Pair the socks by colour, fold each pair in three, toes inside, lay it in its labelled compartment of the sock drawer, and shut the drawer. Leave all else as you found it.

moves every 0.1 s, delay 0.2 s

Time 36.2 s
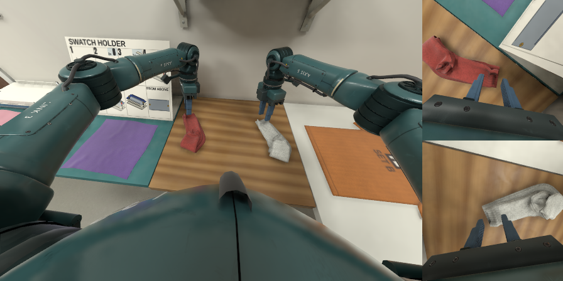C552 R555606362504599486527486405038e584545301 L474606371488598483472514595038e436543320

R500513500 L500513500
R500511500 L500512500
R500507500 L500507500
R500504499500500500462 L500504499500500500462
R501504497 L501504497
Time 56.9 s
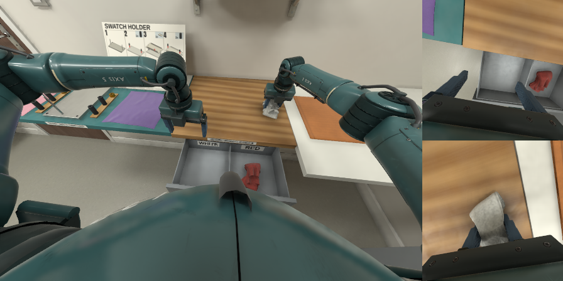C552 R571612386503598519599500483038e580549302 L474592331502600509599500483105e398533307

R500500500500500500490 L450495515500498500500
R500499499499500500490 L451495514500498501500
R500490495498500500490 L460497511500498501500
R499481491498500500491 L470498508
R499474488497500500500 L484499504
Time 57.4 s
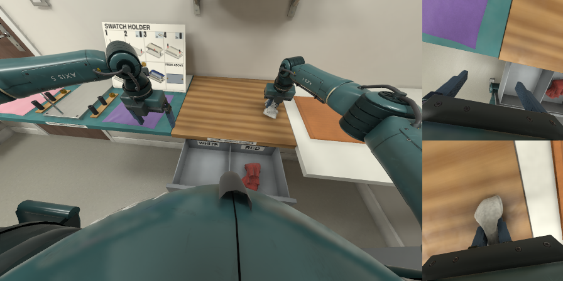C552 R571612386503598519599500483018e580549302 L450590338502600509599499486105e385534295

R498472486496500501500
R498474488497500501500 L500500501
R499480490497500501497
R499488494498500500505
R500496498
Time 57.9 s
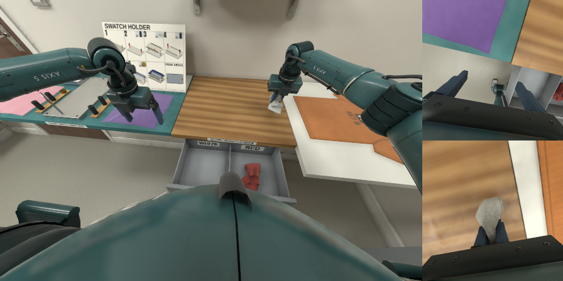C552 R570599379502599513599500483012e588542299 L442590341501600508599500487105e381535291

R500500500500500500500
R500500500
hold
hold
hold
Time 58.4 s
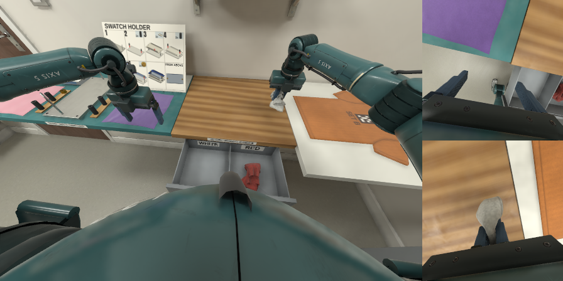C552 R570597378502599512599500483012e589541299 L442590341501600509599500487105e381535291

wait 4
R488500491
R475500480500499500500
R465499472499497500500
R460499469499497501500
R456500467499497500500 L500500501
